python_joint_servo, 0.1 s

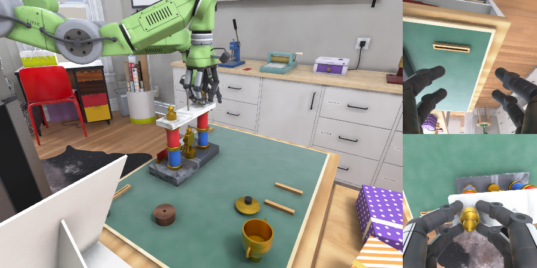R joints -15 41 15 56 59 -147 -157, 632 -53 207, 0 0 -100, -63 -78 0, 16, tips 19 -16 147, 18 16 146, -18 16 146, -18 -16 146. L joints 1 5 63 24 36 -82 -98, 669 151 113, 38 -20 -90, 48 88 0, 68, tips 18 42 146, 18 -42 146, -18 -42 147, -18 42 146. Torso joints 816. Base. Camera 621 -734 424, 1 90 -45, 100 -2 -1
right.servo_j([-0.259, 0.722, 0.264, 0.979, 1.036, -2.571, -2.738])
right.gripper.move(0.016)
right.move_thumb(0.019, -0.016, 0.147)
right.move_index(0.018, 0.016, 0.146)
right.move_middle(-0.018, 0.016, 0.146)
right.move_ring(-0.018, -0.016, 0.146)
left.servo_j([0.010, 0.086, 1.103, 0.412, 0.634, -1.430, -1.707])
left.gripper.move(0.068)
left.move_thumb(0.018, 0.042, 0.146)
left.move_index(0.018, -0.042, 0.146)
left.move_middle(-0.018, -0.042, 0.147)
left.move_ring(-0.018, 0.042, 0.146)
torso.move(0.816)
base.move(0.000, 0.000, 0.000)

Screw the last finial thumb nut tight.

right.servo_j([-0.258, 0.721, 0.267, 0.974, 1.034, -2.570, -2.717])
right.gripper.move(0.006)
right.move_thumb(0.019, -0.011, 0.147)
right.move_index(0.018, 0.012, 0.146)
right.move_middle(-0.018, 0.011, 0.146)
right.move_ring(-0.018, -0.012, 0.146)
left.move_ring(-0.018, 0.042, 0.147)
